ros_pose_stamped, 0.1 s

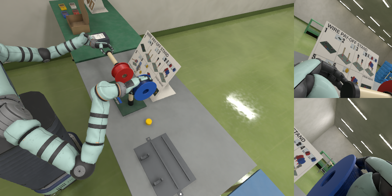R 557 -385 280, 63 -12 -77, 75 -16 64, 81, tips 13 -11 103, 18 95 100, 4 95 102. L 643 57 180, -19 -97 -18, -98 19 1, 30, tips 12 -17 104, 17 -61 105, 3 -60 105. Base. Camera 208 -742 833, 46 42 -78, 75 -66 9
right_pose: {position: {x: 0.5571, y: -0.3849, z: 0.2804}, orientation: {x: 0.728, y: 0.595, z: 0.218, w: 0.261}}
right_gripper: {position: 0.0806}
right_thumb: {thumb_x: 0.0133, thumb_y: -0.0105, thumb_z: 0.1028}
right_index: {index_x: 0.0180, index_y: 0.0948, index_z: 0.0999}
right_middle: {middle_x: 0.0039, middle_y: 0.0952, middle_z: 0.1021}
left_pose: {position: {x: 0.6429, y: 0.0569, z: 0.1797}, orientation: {x: 0.490, y: -0.590, z: 0.407, w: 0.496}}
left_gripper: {position: 0.0304}
left_thumb: {thumb_x: 0.0118, thumb_y: -0.0173, thumb_z: 0.1042}
left_index: {index_x: 0.0170, index_y: -0.0610, index_z: 0.1050}
left_middle: {middle_x: 0.0031, middle_y: -0.0597, middle_z: 0.1052}
base: {forward: 0.0000, left: 0.0000, turn_left: 0.000}

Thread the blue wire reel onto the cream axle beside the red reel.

right_pose: {position: {x: 0.5649, y: -0.3327, z: 0.2888}, orientation: {x: 0.725, y: 0.596, z: 0.224, w: 0.263}}
right_gripper: {position: 0.0781}
right_thumb: {thumb_x: 0.0127, thumb_y: 0.0175, thumb_z: 0.1048}
right_index: {index_x: 0.0176, index_y: 0.0789, index_z: 0.1040}
right_middle: {middle_x: 0.0039, middle_y: 0.0803, middle_z: 0.1041}
left_pose: {position: {x: 0.6427, y: 0.0571, z: 0.1794}, orientation: {x: 0.489, y: -0.591, z: 0.408, w: 0.496}}
left_gripper: {position: 0.0153}
left_thumb: {thumb_x: 0.0133, thumb_y: -0.0434, thumb_z: 0.0962}
left_index: {index_x: 0.0167, index_y: -0.0433, index_z: 0.1000}
left_middle: {middle_x: 0.0037, middle_y: -0.0511, middle_z: 0.1024}
